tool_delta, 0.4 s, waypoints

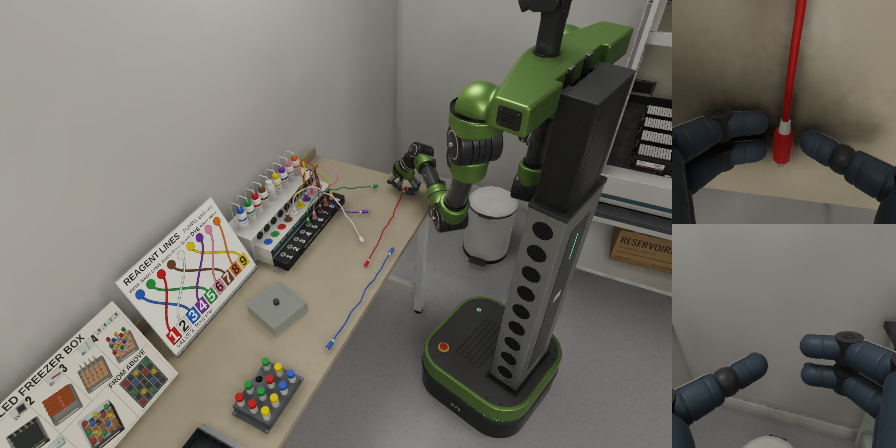R 740 1191 1934, 22 6 97, 97 -8 -21, 22, tips 0 -20 130, 12 19 131, -12 19 131. L 186 1321 1656, 5 99 11, -92 1 40, 22, tips 0 20 128, 12 -19 130, -12 -19 130. Base. Camera 2121, -5 67 74, 100 7 0

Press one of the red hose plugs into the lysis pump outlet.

R500500500500500500501t500500500i500500500m500500500 L502499507500500500493t500497501i500504501m500505500 B500500500
